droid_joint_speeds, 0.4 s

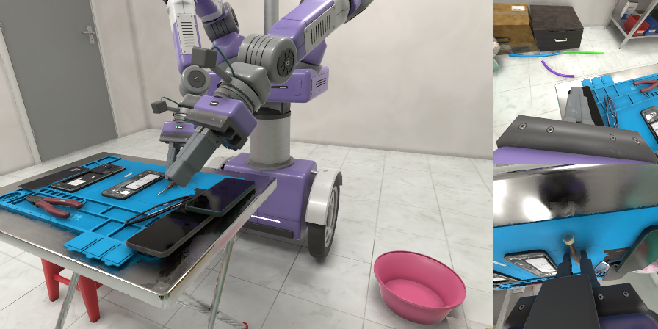R joints -18 73 -7 91 57 -21 128, 570 1 21, 53 4 -85, -8 100 0, 19. L joints 26 77 37 56 125 -15 -12, 753 169 121, 70 -31 -64, -40 -92 0, 0. Torso joints 12. Camera 1045 421 272, -84 -42 -35, -44 90 -4

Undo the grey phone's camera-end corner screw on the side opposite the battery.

[0.00, 0.00, 0.00, 0.00, 0.00, 0.00, 0.00, 1.00, 0.00, 0.00, 0.00, 0.00, 0.00, 0.00, 0.00, 1.00, 0.000]
